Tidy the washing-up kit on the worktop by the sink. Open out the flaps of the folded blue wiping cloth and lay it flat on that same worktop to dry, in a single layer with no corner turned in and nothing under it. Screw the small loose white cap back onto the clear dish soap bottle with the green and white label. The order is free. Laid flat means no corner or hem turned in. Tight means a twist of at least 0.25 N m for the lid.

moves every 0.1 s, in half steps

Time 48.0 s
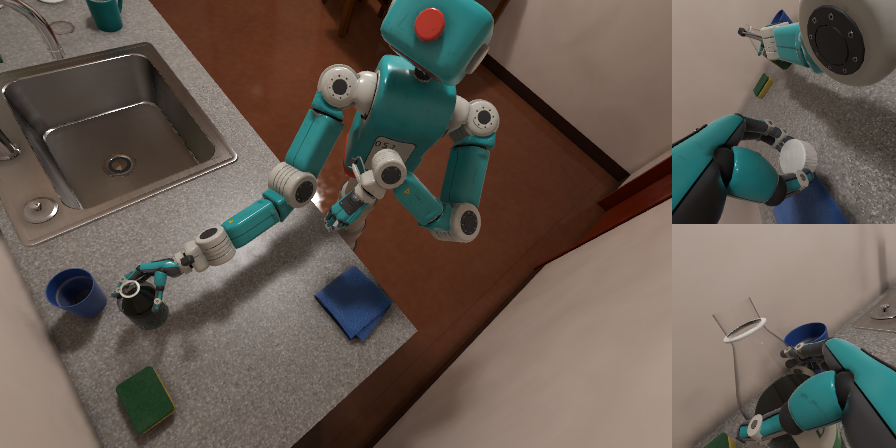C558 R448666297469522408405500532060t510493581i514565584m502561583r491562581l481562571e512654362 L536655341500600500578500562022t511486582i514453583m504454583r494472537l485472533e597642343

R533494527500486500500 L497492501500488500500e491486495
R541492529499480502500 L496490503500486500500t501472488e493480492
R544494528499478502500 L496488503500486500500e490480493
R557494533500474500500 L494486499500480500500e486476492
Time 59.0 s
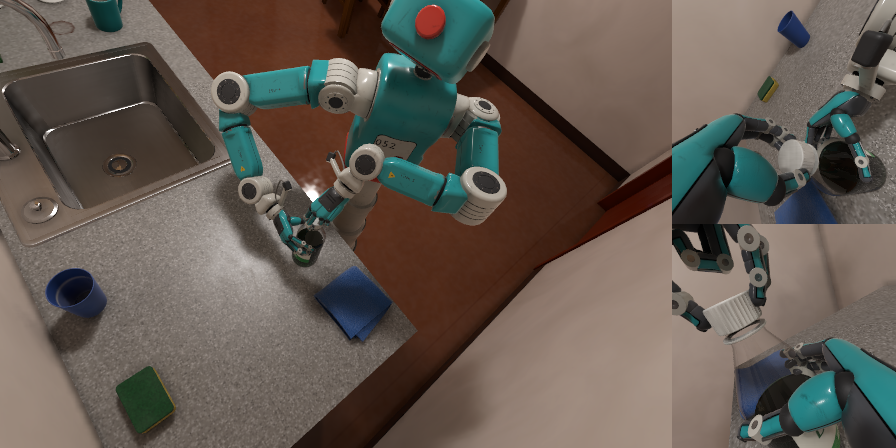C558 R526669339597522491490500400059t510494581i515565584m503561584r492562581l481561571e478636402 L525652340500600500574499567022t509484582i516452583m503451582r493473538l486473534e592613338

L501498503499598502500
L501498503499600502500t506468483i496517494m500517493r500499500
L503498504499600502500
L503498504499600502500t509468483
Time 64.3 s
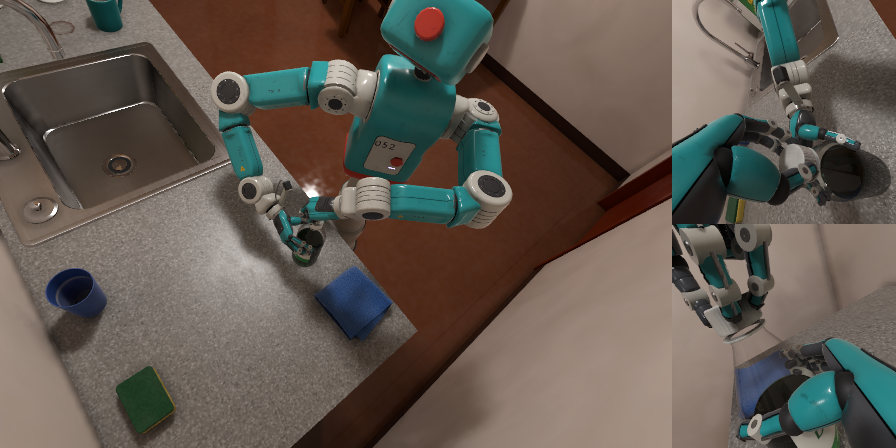C558 R526669338597522490490500400059t511494581i514564584m503561584r492562581l481560572e478636402 L525652340500600501596500470018t517485581i516457582m501456582r494472537l486472534e594614338

L504498502500512500500t494465480m502518490
L504498502500526500500
L503498504500526500500t494466480i495517492m502519489
R503498504500498500500t498541496
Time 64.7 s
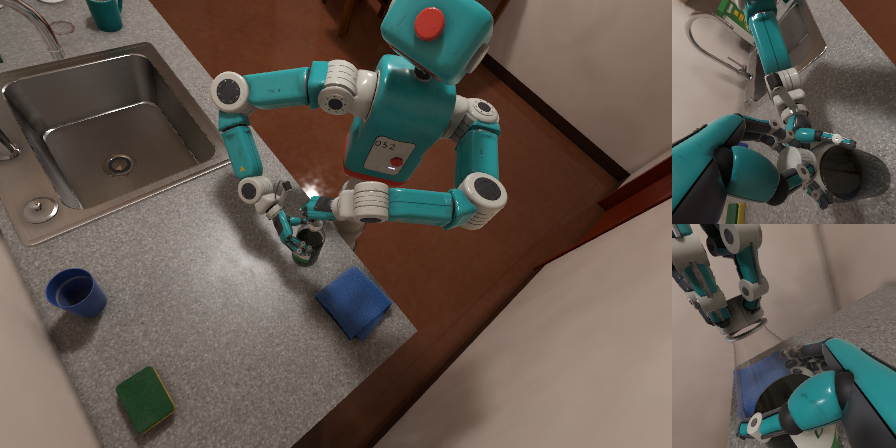C558 R526669338597522490490500401059t511494582i514565584m502561584r492562581l481560572e478636402 L525652340500600501592500460016t515484581i518461582m503455582r493472537l485472534e593616338

Lt495466480i495511495
R505500507 Lt496468481i496502499m498521488
Lt499471483i499496502m497523487
Rt496540495m502484498r501491500l502497501 Lt500472484i499500500
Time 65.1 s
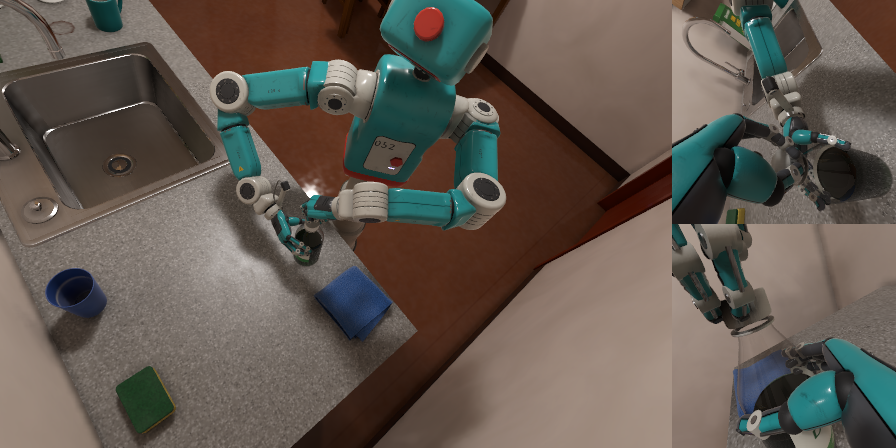C558 R525669338597522491491500400059t513496582i513567583m502562583r491563581l480560572e477636402 L525652340500600501590500457008t508478580i514468579m506453583r493472537l485472534e593616338

L503500499499510502500t502471482i499506498m496529483
L503500499499524502500
Rt494540495i500481502l502498500 L502500501499524502500
Lt501472484i499509495m497528484
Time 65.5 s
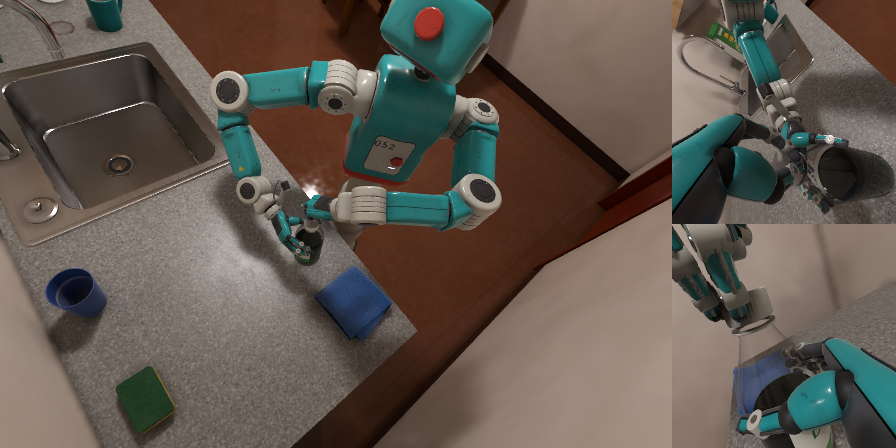C558 R525669338597522491491500400059t513496582i513567583m503562583r491562581l481560572e477636402 L525652340499600501584501446005t509477580i513471578m506454583r493472537l485472534e591618338

L502500501498504499500
R511500506 L503500499
Lt502471482i499507496m497528483
hold
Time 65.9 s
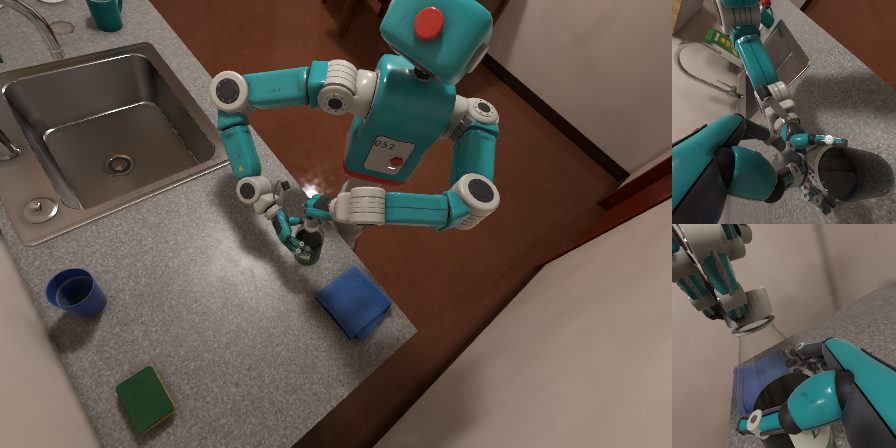C558 R525669338597522491491500400059t513496582i514567583m503562583r491562581l481560572e477636402 L525652340500600501583500444004t509477580i513473578m505454583r493472537l485472534e591618339

L502500501499508502500
Rt493540494i500481502r502492500 L502500501499522502500t502470482i499507495m497529482
L500500500500524500500
hold
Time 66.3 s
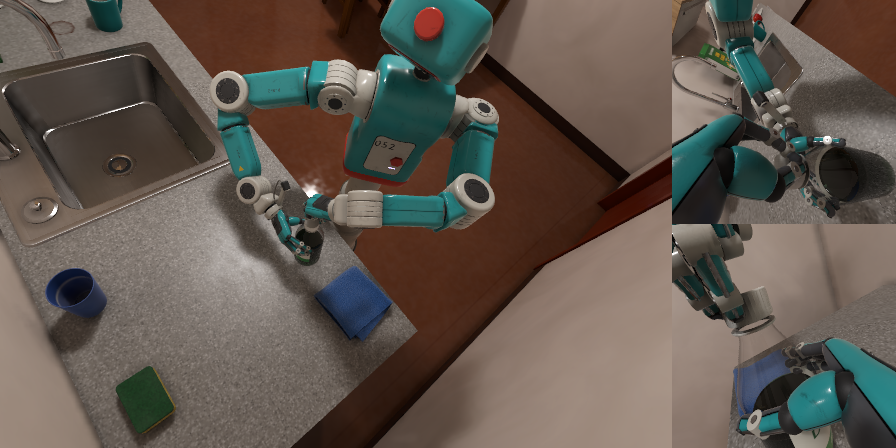C558 R525669338597522491491500400059t513496582i514567583m503562583r492563581l481560572e477636402 L525651340500600501576501435003t510478581i513474578m505455583r493472537l485472534e588619339

hold
Lt501469481
Rt492541494i501481502m501485498 Lt501470482m498526483
Lt499484494i499503498m499514494
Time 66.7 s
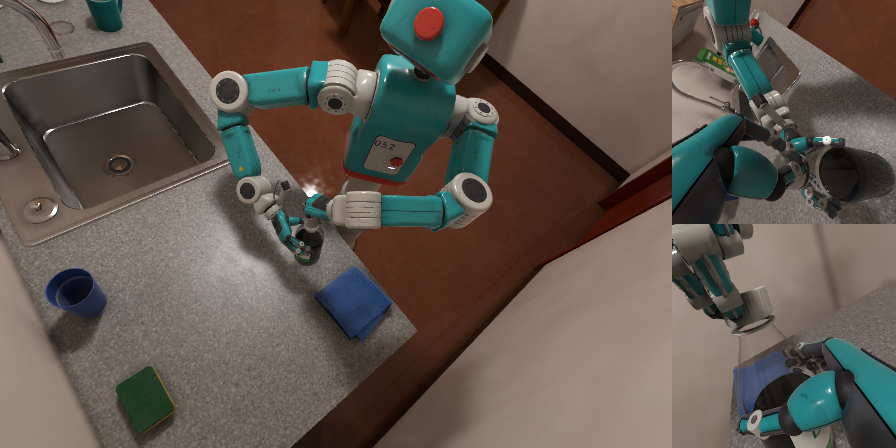C558 R525669338597522491491501400059t512496582i514567583m503562583r492563581l481560572e477636402 L525651340500600501575501434003t510478581i513474578m505456583r493472537l485472534e588619339

Lt500501500i500499500m500500501
Lt500502500i500498500m500498500
Lt499503499i500496500m500496499
Lt498511500i501484503m500490498r500501501l500501501
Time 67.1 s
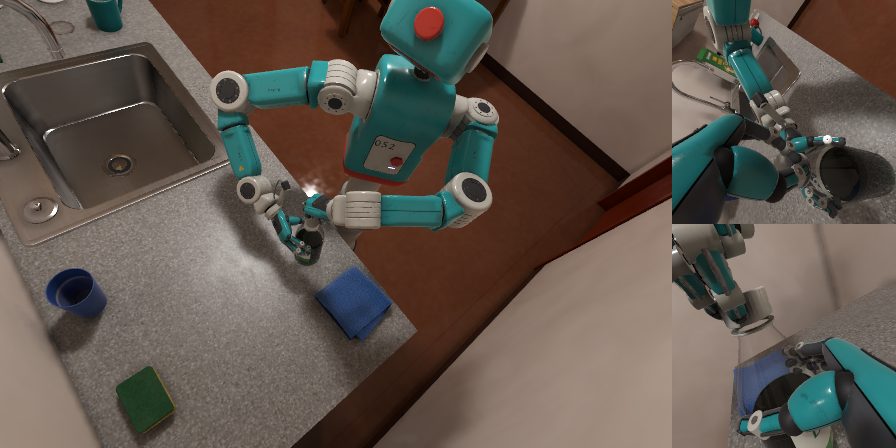C558 R525669338597522491491501400059t512496582i515567583m503562583r492563581l481560572e477636402 L525652340500600501575501434008t512480581i513473577m505452584r493472537l485472534e588619339

Lt498520500i502468505m500482498r500501503l500501502
Li502461504m500488500r501502503l500501504
Lt500509500i501458501m500496500r500501504l500501502
Lt500501500i499465495m500503500l501501502
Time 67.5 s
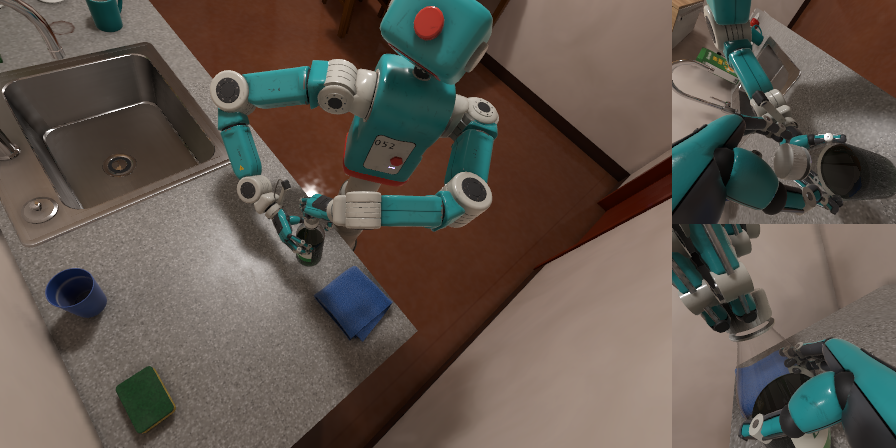C558 R526669339597522491491500400059t510495581i516565584m504561584r493562581l482560572e477636402 L525652340500600501575501434051t510499581i515438582m505438583r493474540l485474537e588619339

Li500497500r500500503l501501502
Li501511503
Li501515504
Rt495542495i498484501 Ll500500501
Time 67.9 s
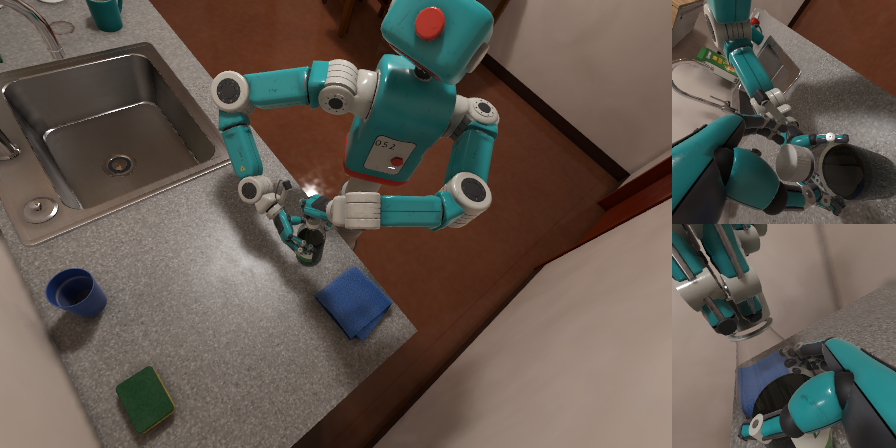C558 R526669339597522491491500400059t510495581i516565584m504561584r493562581l482560572e477636402 L525652340500600501575501434048t510497582i516438582m505441583r494474543l486475539e587619340

hold
hold
R501498503499510502500 L504498502500480500500e509488496
R501494503498524504500 L502496501498450499500
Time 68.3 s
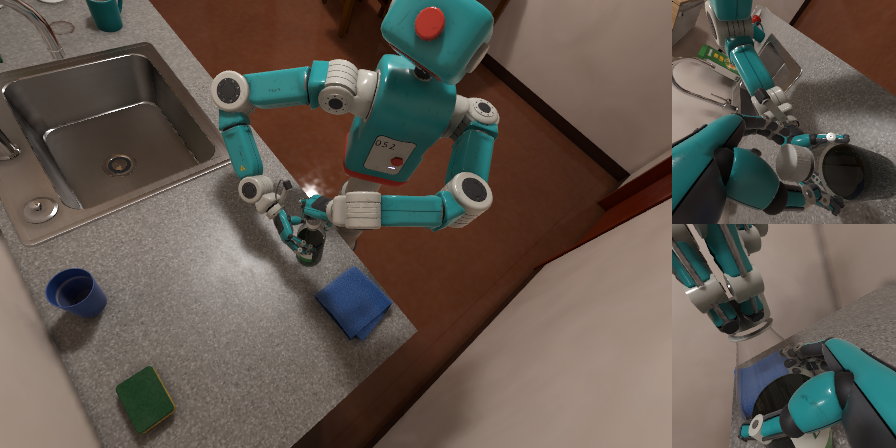C558 R526669339597522490490500400059t510494581i516565584m504561584r493562581l482560572e478636403 L525652340500600501576501435046t510497582i516441582m505441583r494474543l486474539e588618339

R503492504497532505500t496541496m500487499r500493500l501499500 L502496501498430499500
R503494506497534505500 L501496503500424500500
R502496508499534506500t502541496i498486501l500496501 L503496504502422501500
R501496507499536506500 L503498504502422501500e504440509
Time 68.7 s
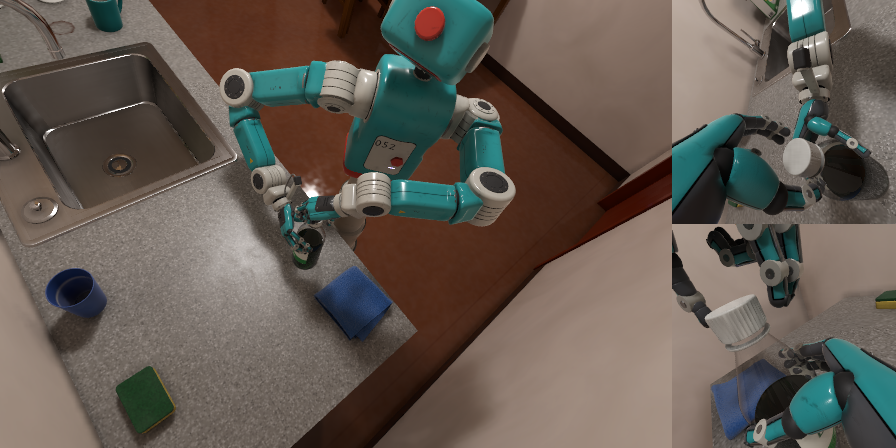C558 R525668338590526466465499406058t504494581i516563584m503561584r492563581l482561571e482642413 L524651340500600500599500487046t510497582i516441582m505441583r494474543l486474539e595610338

R499496506500536504500t505541497m500487498r500492501 L504498502500422500500
R500496504500536504500 L504498502500422500500
R500498504500526504500t506542497l500498501 L503498504501442503500
L502498501501472503500
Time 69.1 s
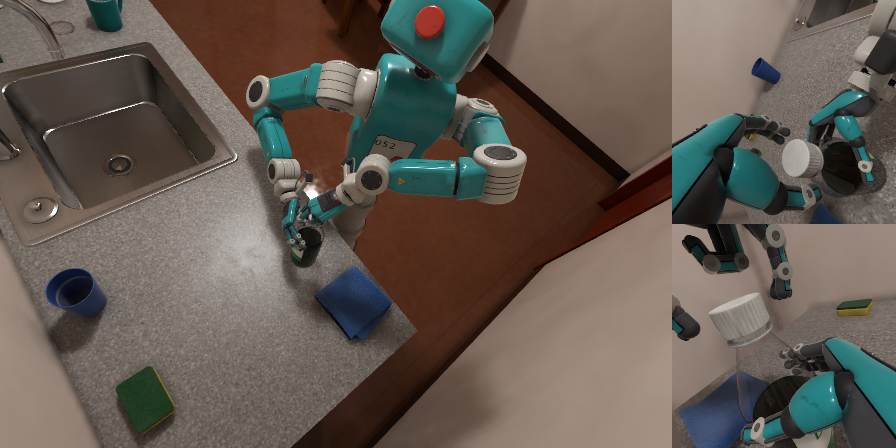C558 R524668339578529445443497418059t507494581i515564584m503561584r492562582l481559572e494653424 L524651340500600500593500537046t510497582i516441582m505441583r494474543l486474539e592599341

R502498501500502500500t505542497r500495500l500499500 L502500501
hold
hold
L504500505
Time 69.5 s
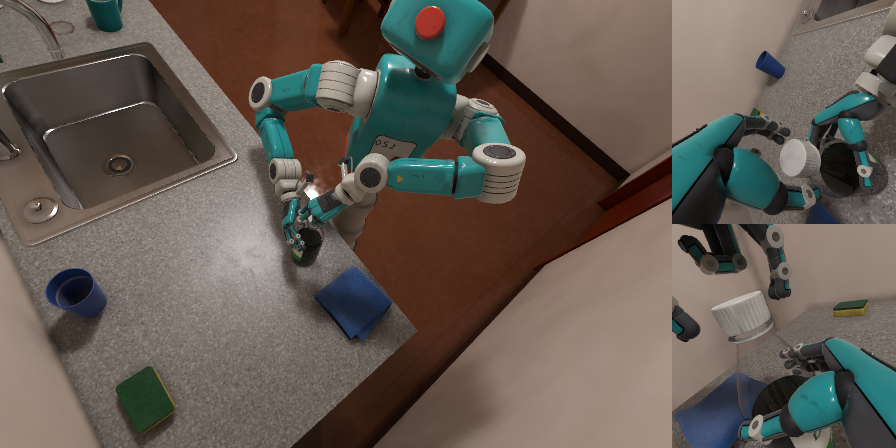C558 R524668338578529444443497418059t509494581i515564584m503561584r491562582l481559572e495653424 L524651339500600500592500540046t510497582i516441582m505441583r494474543l486474539e592599342

L506502506
Rt504540497r501494500
R504498502
L503500504t500497500i500502500m500501500
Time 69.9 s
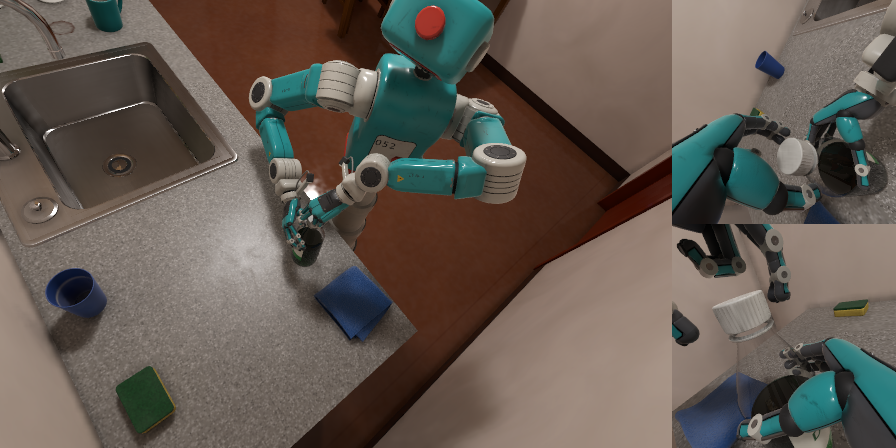C558 R525668338578529444443497418058t511494581i515564584m503561584r492562582l481559572e495653424 L525651340500600500592500540046t510497582i516441582m505441583r494474543l486474539e592599342

Lt500493500i500506500m500505500
hold
Lt500494500i500506500m500505500
Rt501540497l500501500 Lt500495500i500505500m500505500
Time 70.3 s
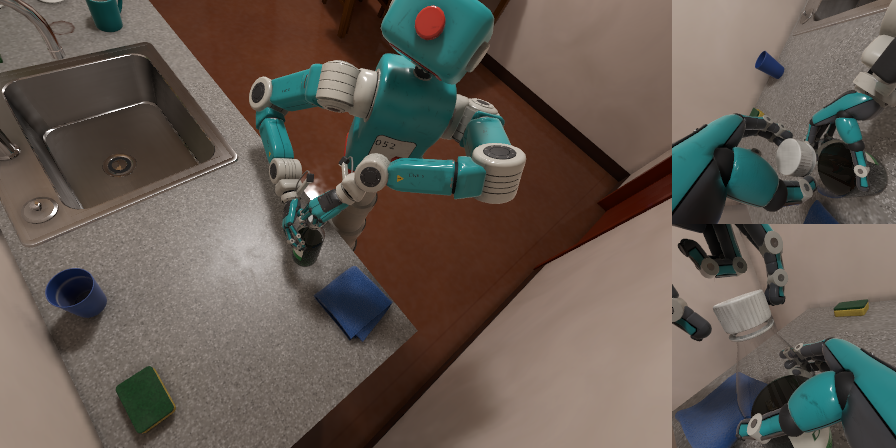C558 R525668338578529444443497418058t511494581i515564584m503561584r492561582l481559572e495653424 L524652340500600500592500540034t510491582i516447582m505446583r494474543l486474539e592599342

Li500505500m500505500
Lt500496500i500505500m500505500
Li500504500m500505500
Rl500498501 Lt500496500i500504500m500505500
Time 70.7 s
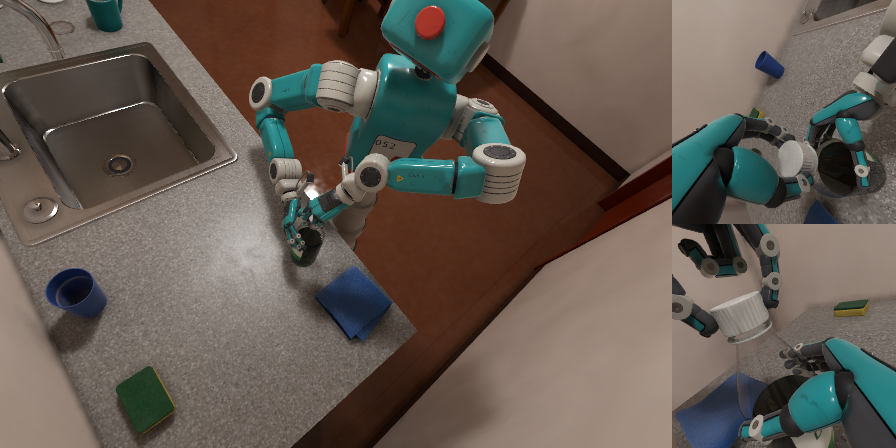C558 R525668338578529444443497418058t509494581i515564584m503561584r492562581l481560572e495653424 L524652340500600500592500540026t510487582i516452583m505451583r494474543l486474539e592599342

Lt501491499m499504499
Lt502476492i499511497m499511496r500500499l500500499
Lt504465482i498517494m499517492r500500498l501500498
Lt504465480i498519493m499519491
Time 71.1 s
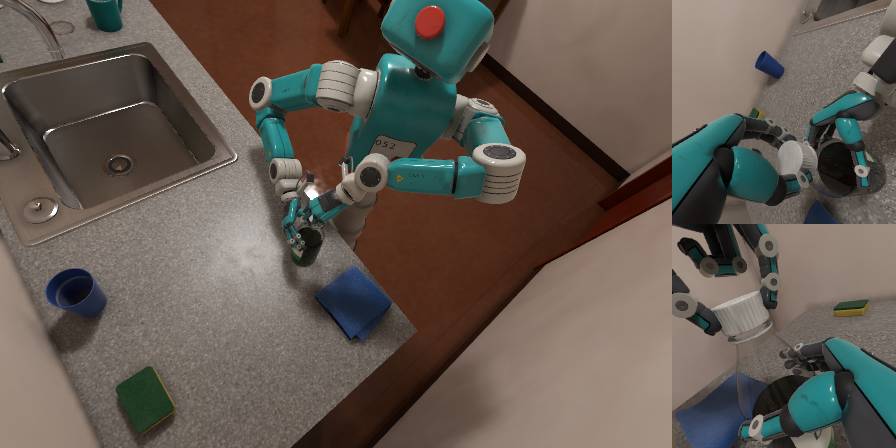C558 R525668338578529444443497418058t510494581i515564584m503561584r492562581l481560572e495653424 L524652340500600500592500540022t510485582i516453583m504452583r494474542l486474538e592599342

Lt504464480i497521492m499521490r500500498
Lr500500498l500500498
hold
Lt505468483i499517494m498519492r500500498
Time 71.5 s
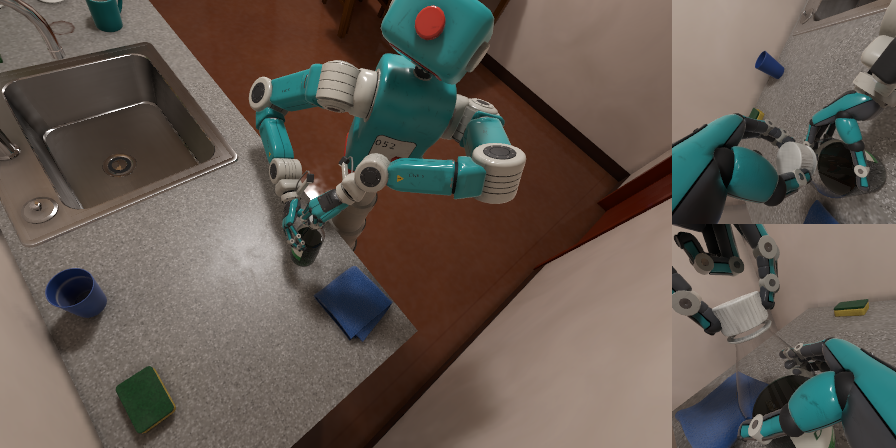C558 R525668338578529444443497418058t510494581i515564584m502561584r492562581l481560572e495653424 L524651340500600500592500540022t510485582i514454582m506452583r494474540l486474536e592599342

Lt504471486i500516495m498516493l500500498
L503498504500512500500t504470486r500500498
L504500502500530500500t504468484i498516494m502518492l500499499
L504500502500542500500t504467482i497517493r500499499
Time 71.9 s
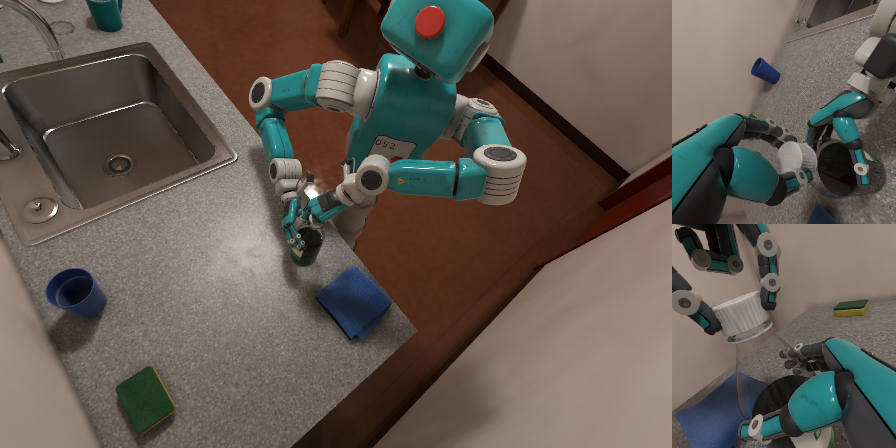C558 R525668338578529444443497418058t509494581i515564584m502561584r492562581l481560572e495653424 L524652340500600500595500530022t512485582i516454583m505452583r494474538l486474534e593600341

L503498504499548502500t501473488i498514496m499515494
L503498504499536502500t499469485i497516494m498516493l500499499
L503500504500518500500t498467482i498518493m498517492r500499499
Lt497465479i497521492m499519491
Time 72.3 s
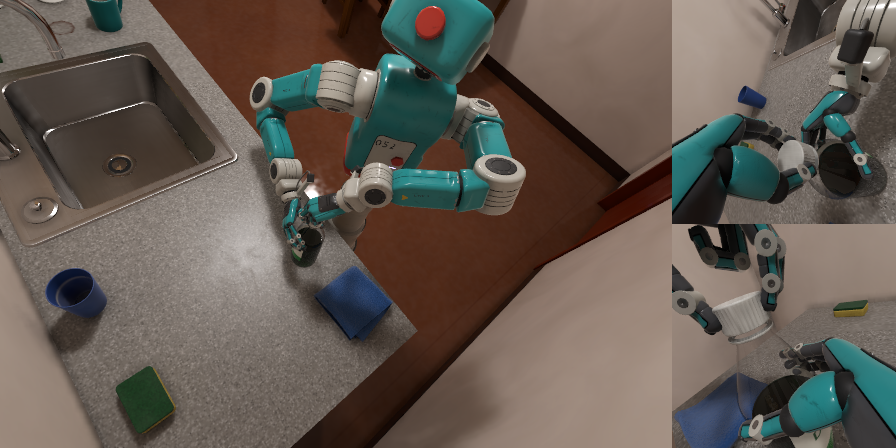C558 R525668338578529444442497418058t509494581i515564584m503561584r492562581l481560572e495654424 L524652340499600500600501507021t516484582i515453583m503453583r494473537l486473534e595604339

hold
Rt504539497r500494500l501499500 Lr499499500
Lt496465479i500521491
L504498502500504500500t495466481i500521492m499518492
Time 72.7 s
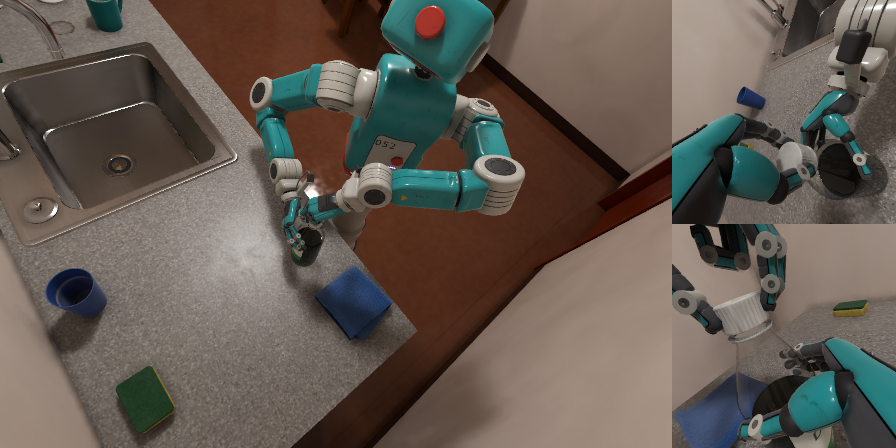C558 R525668338578529444442497418058t511494581i515564584m502561584r491562581l481559572e495654424 L524652340500600501600500506020t515484582i512454583m505453583r493472537l486473533e595604339

L504498502500518500500t495468483i501518493m498517492
L503500504498528499500t495470485m499516493
L503500504499520502500t494471486i502517494
Lt491474488i501514495m502515494
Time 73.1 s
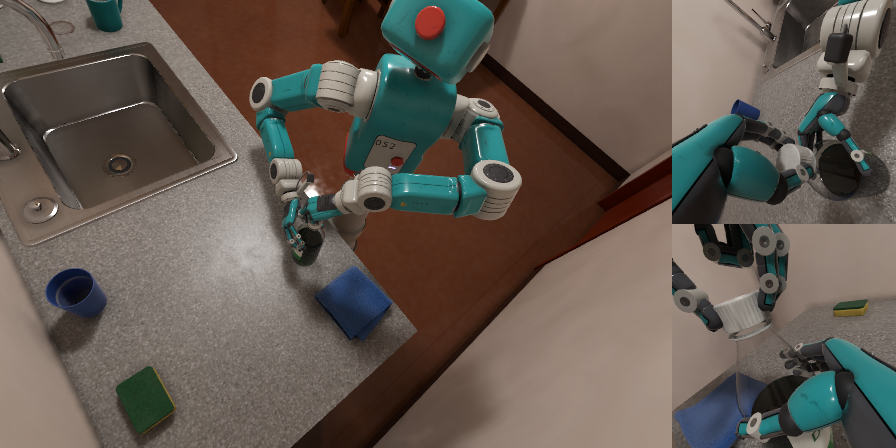C558 R525668338578529444442497418058t512494582i514564584m502561584r491561581l481559572e495654424 L524651340500600500600500494020t514483582i513454583m502453583r493472537l486473533e595607339

Rt500539497r501494500 L504500502500502500500
Li500510497
Li499509497
Rt498539497 L503500504500504500500
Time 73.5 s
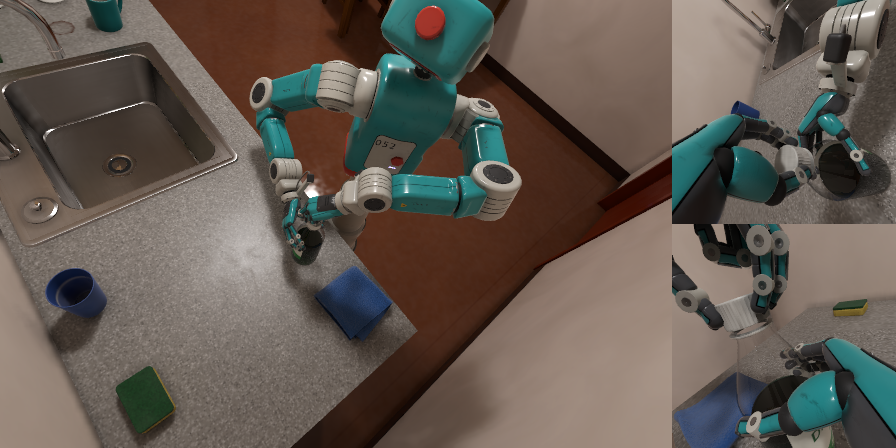C558 R525668338578529444442498418058t513495582i514564584m502561584r491561581l481559572e495654424 L524652340500600500600500493019t511483582i516457582m504452583r493472537l486473533e595608339

L503498504500516500500i499507498m500516493
L504498502499526502500
Rt496538497m502486498 L504500502499518502500t496477489i500503499m499517492
Lt496478490i499501500m498518492
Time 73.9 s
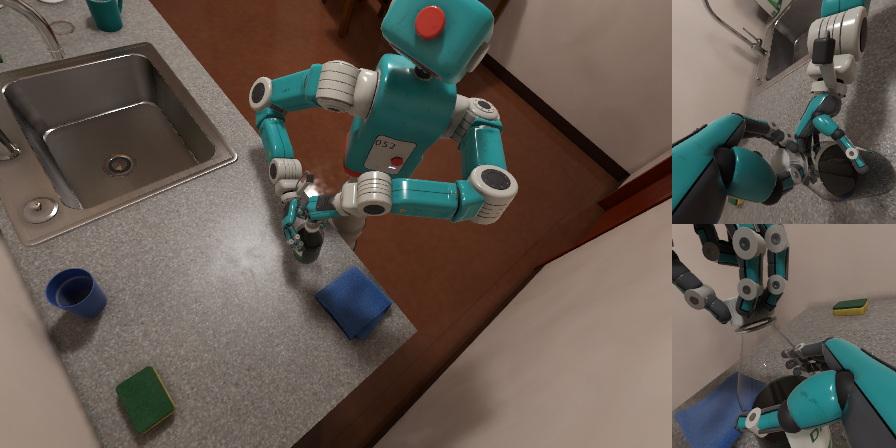C558 R524668338578529444442498418058t515497582i513566583m501562584r491562581l481559572e495653424 L524652340500600500598500481011t506478580i516463580m507452583r493472537l486473533e595610338

Rt493538496i501483502m503485498r502493500 L502498501500502500500t498483493i499504499m497517493
L502498501t499484493
Rt492538496 Lt500483493
L502500501499504502500t500479491i499505498m497520492
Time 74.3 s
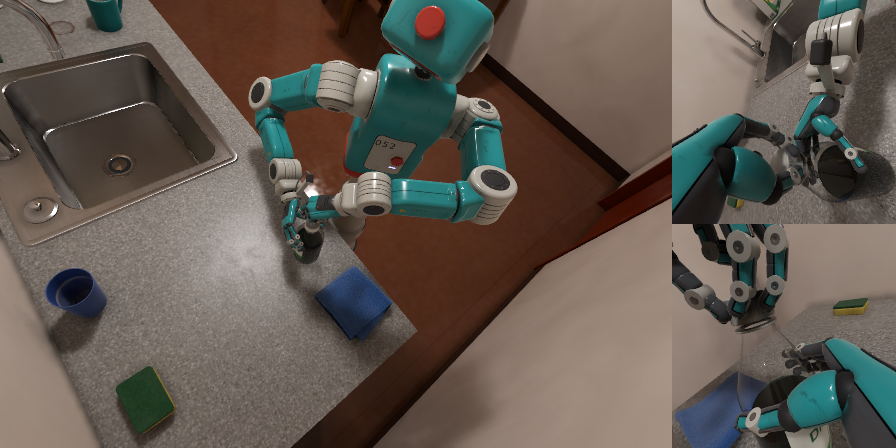C558 R524668338578529445442498418058t514496582i513566583m502562584r491562581l481559572e495653424 L524651340500600501598500480009t506479580i515466579m506453583r493472537l486473533e594610338

Rt491538495i501482502 L502500501499514502500
L502498501500522500500t500478490m497520491
L502498501500518500500
Rt491539495i502483502 Lt500477489i500500501
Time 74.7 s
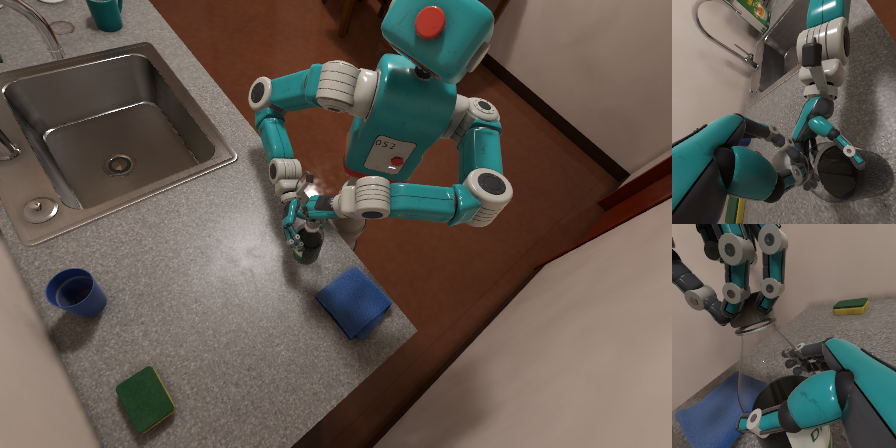C558 R524668338578529445442499418058t513496582i513566583m502562584r491562581l481559572e495653424 L524651340500600501595500469007t509479581i514469578m507454583r493472537l486473533e594613338

hold
hold
Lt499483493i500500499m497514494
Lt499495499m499504499
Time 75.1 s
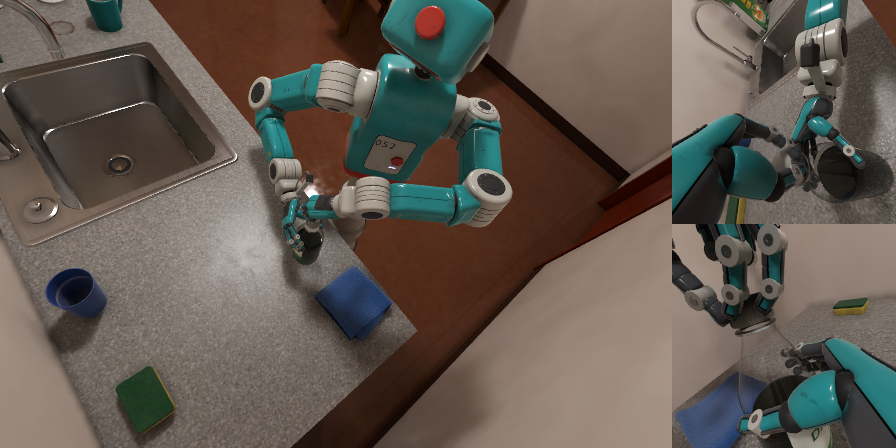C558 R524668338578529445442499418058t512496582i514566583m502562584r491562581l481560572e495653424 L524651340500600501595500468007t509479581i514469579m507454583r493472537l486473533e594613338

Lt500501500i500499500m500499500
Lt499503500i500496501m501497500
Lt499505500i501492502m501495500
Lt500519500i501474504m500483499r500500502l500501502
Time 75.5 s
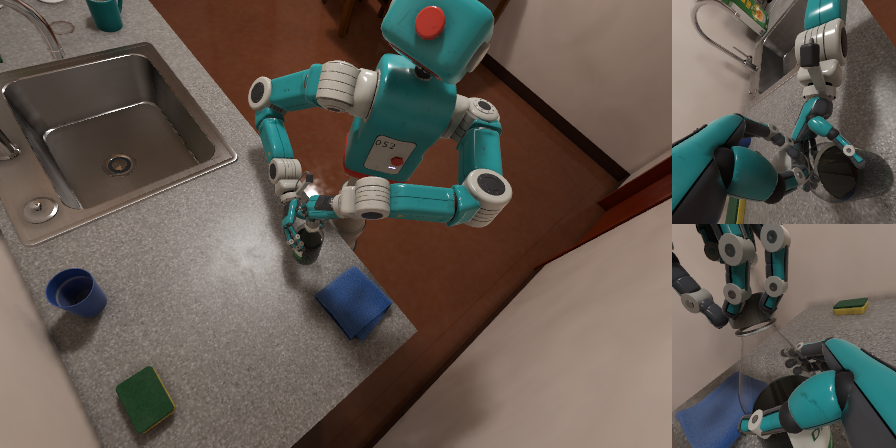C558 R524668338578529445443499418058t512496582i515566583m502562584r491562581l481560572e495653424 L524652340500600501595500468013t509482582i514468579m507451583r493472537l486473533e594613338

Lt500519500i502467503m498486499r500501504l500501503
Lt501513500i502464500m498493499r500501502
Rt496539496i500486502l499498501 Lt501504500i500483499m498501500r500501504
Li499500500l501500503
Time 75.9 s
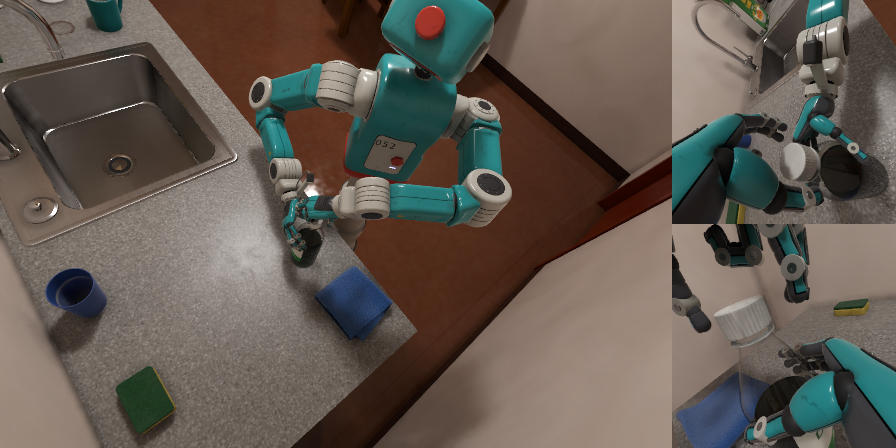C558 R525668338578529445443498418058t505495581i516563584m504562584r492563581l482561571e495653424 L524651340500600500595501468054t510499582i516432581m505439583r493473540l485474536e593613338

L504496502502498501500t500499500i499508502m499501500
Rt500539497i499488501m500486498l498497501 L506480497517486502500
Rt501539497 L508466493531476505500r500500501l500500501
Rt503539497i498488501 L511474492537472507500e519506494
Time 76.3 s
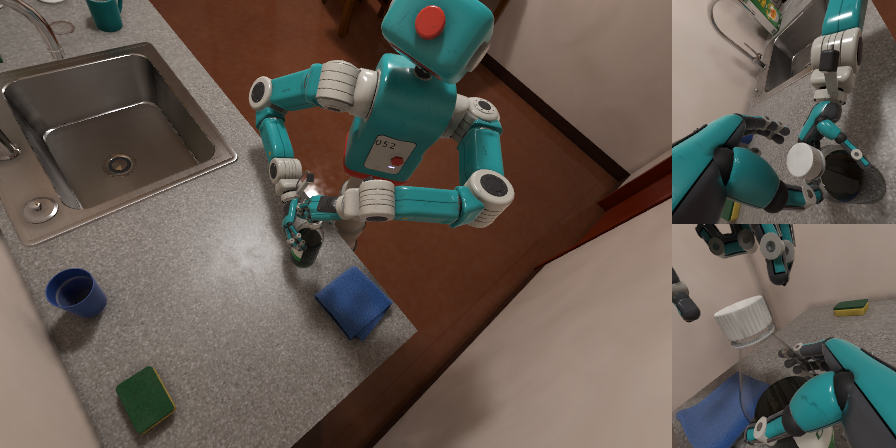C558 R525668338578529444443498418058t505495581i516563584m503562584r492563581l481561572e495653424 L525649340498600509597504475049t510498582i515439583m504440583r493473543l486474539e595613338

L511488492537470507500e518512496
Rt504539497l499499500 L511496492539470508500e518520496
R503500504 L511500492539470508500
Rt505539497r500492500 L515502490539470508500
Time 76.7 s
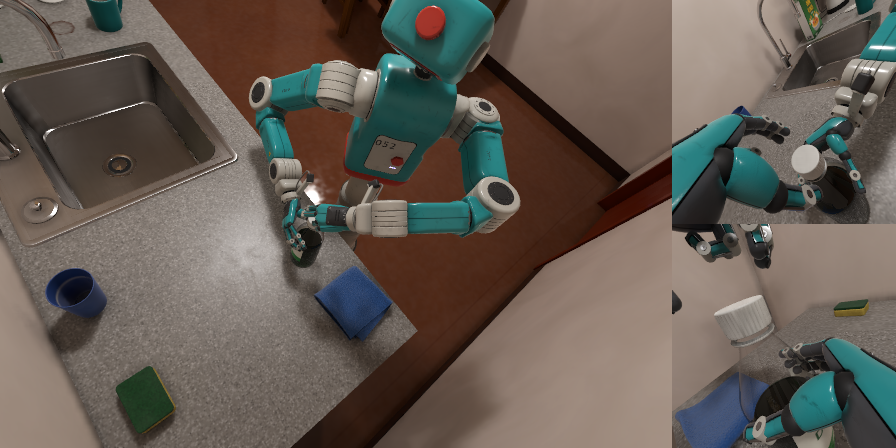C558 R525668338578529444443497418058t506495581i516564584m503562584r492563581l480560571e495653424 L526646338487592538599513502048t510498582i515440583m504440583r493473544l486474539e600617337

L515502490537470507500
Rt506539497l500499501 L514502491537470507500
R501500503 L513504493539470508500
L513504493538470509500
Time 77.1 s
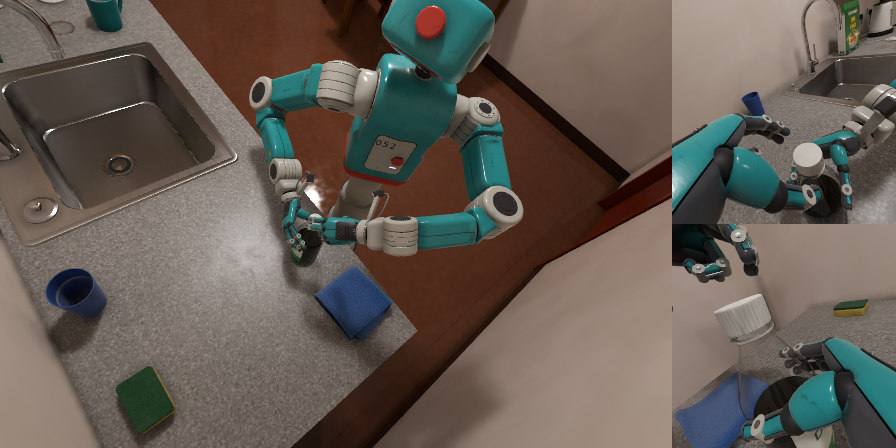C558 R525669338578529444443497418058t508495582i516564584m503562584r492562581l480560572e495653424 L528647336472577558595514528048t510498582i515440583m504440583r493473544l486474539e606622337

Rt507539497i498486501l501501499 L512506495539470508500
L509508496539470508500
L508508498537470507500
L506510501537470507500e522514505
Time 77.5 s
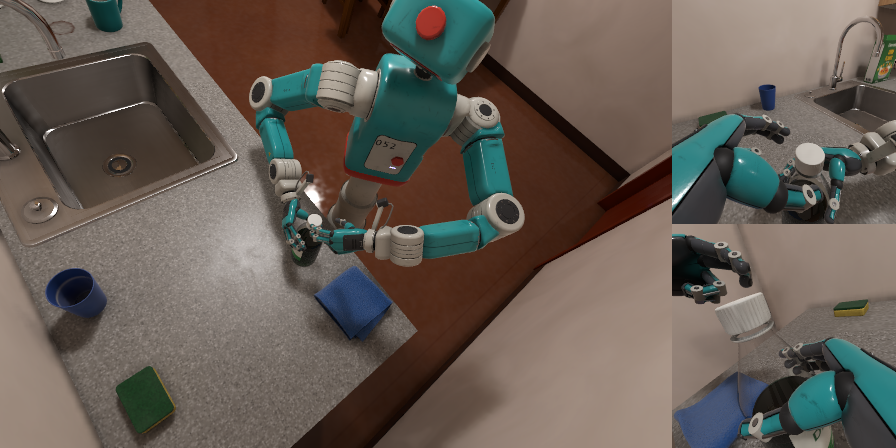C558 R524669338578529444443497418058t510495582i516564584m503561584r492562581l481560572e495653424 L529648335454557569586507551048t510498582i515440583m504440583r493473544l486474539e611628338

R504500502 L507510504535474507500
L505504503522484505500
hold
hold
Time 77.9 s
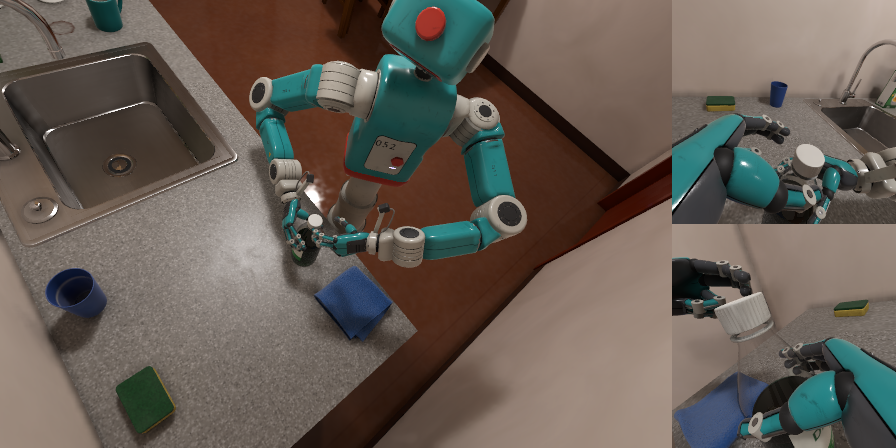C558 R525669338578529444443497418058t511495582i516564584m503561584r492562581l481560572e495654424 L530649335444543571578500562048t510498582i515440583m504440583r493473544l486474539e614629339

Rt506540497l499500500 L491508509t500498500m500501500
L480516516t500490500i500504500m500505500
L478516520t500498500i500502500m500502500
L484512521t501486499i500507500m500507499r500500499
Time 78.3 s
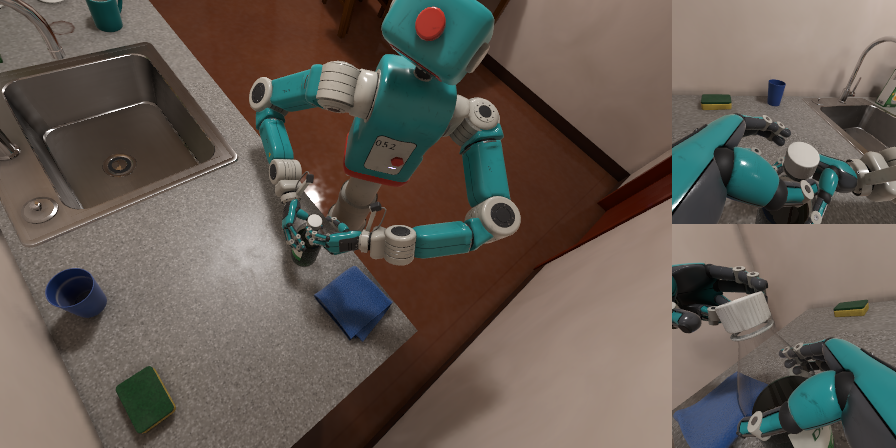C558 R524669338578529444443497418058t512495582i516564584m503561584r492562581l481560572e495654424 L526652337444543571578500562040t510493582i515442583m504443583r493473544l486474539e611631339

L492506514t500504500i501500500m500499500r500501500
Rt504540496i498484501m501485497r500492500 Lt500504500i500499500
hold
Lt500496500i500504500m500505500
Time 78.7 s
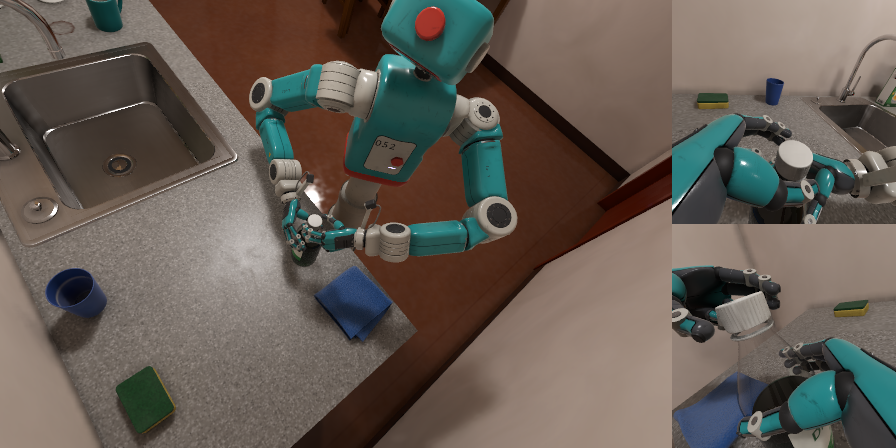C558 R525669338578529444443497418058t511495582i516564584m503561584r492562581l481560572e495654424 L525653338444543571578500562042t510495582i516443583m504443583r493474544l486474539e610631339

R503498504 Lt500495500i500504500m500505500
Lm500505500
Lt500496500i500505500m500505500
Lt500496500i500505500m500505500
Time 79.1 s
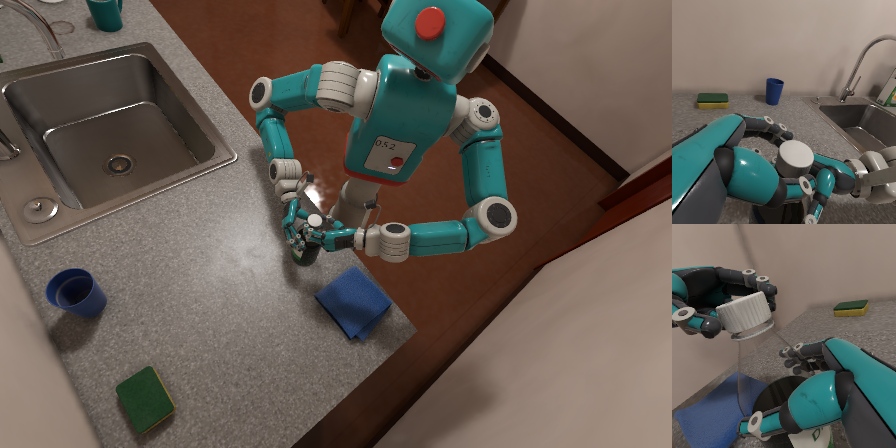C558 R525669338578529444443497418058t511495582i516564584m503561584r492562581l480560572e495654424 L525653338444543571578500562032t510490582i516447583m504448583r493474544l486474539e610631339

Lt500496500i500505500m500505500
Rt503540496m501486498r501491500 Lt500496500i500506500m500501500
Lt500499500i500502500m500501500
Lt501483495i499509498m500509497r500499499l500500499
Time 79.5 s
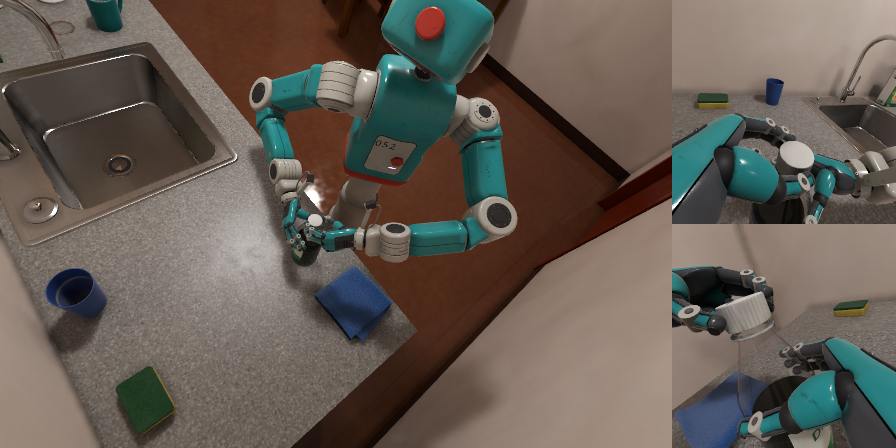C558 R525669338578529444443497418058t511495582i516564584m504561584r492562581l480560572e495654424 L525653338444543571578500562027t510488582i516451583m504450583r493474544l486474539e610631339

Lt503469486i498516494m499516493r500500498l500500498
Lt505462478i498521492m499521490l501500498
Lr500500498
Lt506463478i497522491m500521490r500500498l501500498
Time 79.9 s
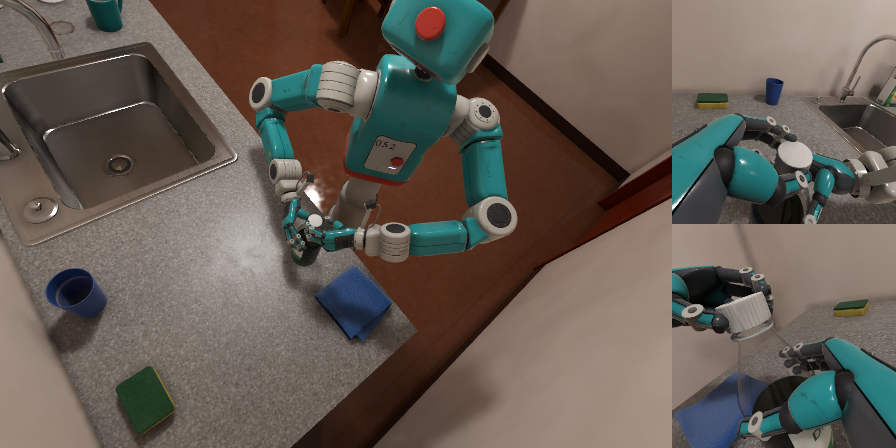C558 R525669338578529444443497418058t511495582i516564584m504561584r492562581l480560572e495654424 L525653338444543571579500562023t509485582i518453583m502452582r493474542l486474537e610631339

hold
Li495516493m502522489r500500498
hold
R504500502500492500500t502540496l501499500 Li494517493r500500498l500500498
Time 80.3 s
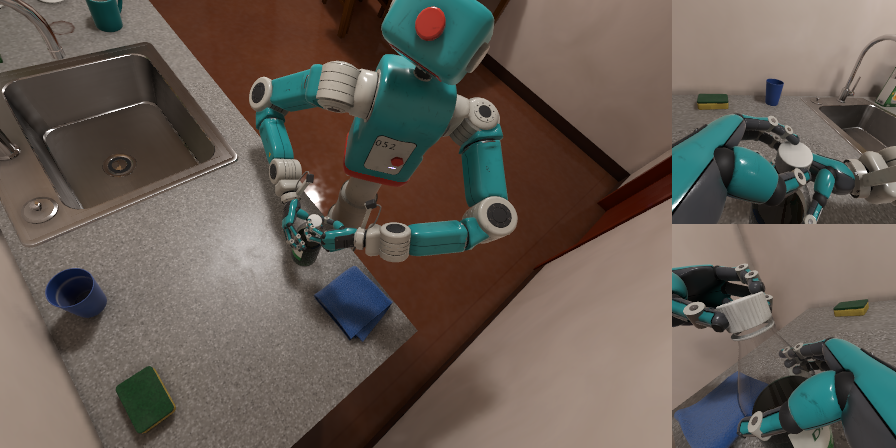C558 R525669338578529445443497418058t511495582i516564584m504562584r492562581l480560572e495654424 L525652338444543571578501562020t509484582i519456582m502452582r493474539l486474536e610631339

R502500501500484500500
R502498501500482500500
R502498501501482498500
R503498499501480498500
